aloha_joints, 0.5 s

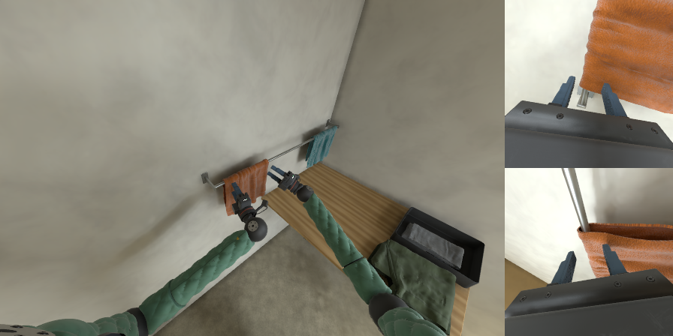R joints 27 18 -32 85 141 -41 -20, 852 17 1148, 32 87 36, 26 29 -92, 50. L joints 10 21 -41 121 -72 -84 -23, 674 174 1163, 81 58 12, 9 9 -99, 50. Torso joints 933. Base. Head 9 37. Camera 148 13 1705, 78 12 -61, 15 -99 0
[0.172, 0.361, -0.724, 2.109, -1.250, -1.461, -0.405, 0.46, 0.467, 0.312, -0.561, 1.481, 2.458, -0.720, -0.343, 0.46, 0.933, 0.000, 0.000, 0.000, 0.150, 0.650]

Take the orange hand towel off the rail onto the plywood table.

[0.201, 0.398, -0.670, 2.096, -1.158, -1.435, -0.401, 0.46, 0.511, 0.235, -0.544, 1.413, 2.411, -0.732, -0.335, 0.46, 0.933, 0.000, 0.000, 0.001, 0.150, 0.650]
